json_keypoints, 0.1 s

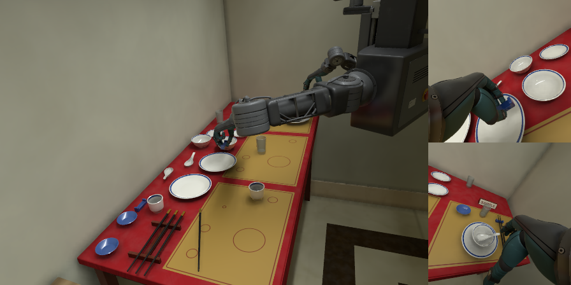R 470 -222 937, 0 0 -100, 100 0 0, 96, tips 15 -12 123, 21 106 124, 4 106 125, -13 107 122. L 513 386 849, 9 5 -99, -83 -54 -10, 14, tips 15 -31 124, 24 -60 125, 6 -60 125, -10 -42 56. Base. Camera -435 1099 1435, 74 -51 -44, -61 -79 -11
{"right": {"points": [469.6, -222.2, 1057.1, 411.6, -222.4, 937.1, 527.6, -222.3, 937.1], "thumb": [15.0, -12.0, 123.1], "index": [21.1, 105.6, 124.2], "middle": [4.0, 106.3, 125.3], "ring": [-12.5, 106.7, 121.6]}, "left": {"points": [502.1, 380.6, 968.0, 498.6, 377.3, 846.9, 526.7, 395.5, 850.3], "thumb": [15.0, -31.3, 124.0], "index": [23.7, -59.8, 125.2], "middle": [5.8, -59.9, 125.2], "ring": [-10.2, -42.3, 56.1]}, "base": [0.0, 0.0, 0.000]}

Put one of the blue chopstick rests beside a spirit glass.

{"right": {"points": [469.8, -222.3, 1057.2, 411.8, -222.4, 937.2, 527.8, -222.4, 937.2]}, "left": {"points": [498.8, 320.9, 967.0, 501.0, 321.4, 846.6, 518.0, 332.2, 848.6], "thumb": [15.9, -43.1, 120.5], "index": [23.0, -54.5, 123.3], "middle": [5.6, -54.7, 122.9], "ring": [-10.2, -42.3, 56.0]}}
